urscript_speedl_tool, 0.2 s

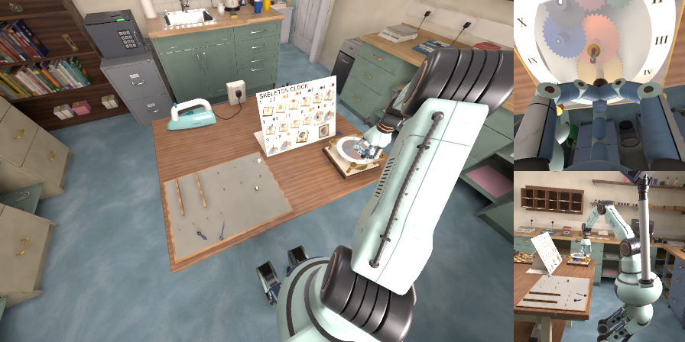R 480 586 500, 0 100 -1, 94 -1 -34, 0, tips 0 -6 131, 6 3 132, -5 3 132. Base. Head -24 55. Camera 679, 0 82 57, 100 0 0

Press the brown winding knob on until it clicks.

speedl(in_tool([0.000, 0.000, -0.009, 0.00, 0.00, 0.00]), a=5)
rq_move(228)
set_thumb([0.000, -0.035, 0.030])
set_index([0.035, 0.020, 0.056])
set_middle([-0.034, 0.024, 0.050])
set_base([0.000, 0.000, 0.00])
set_head([0.00, 0.00])
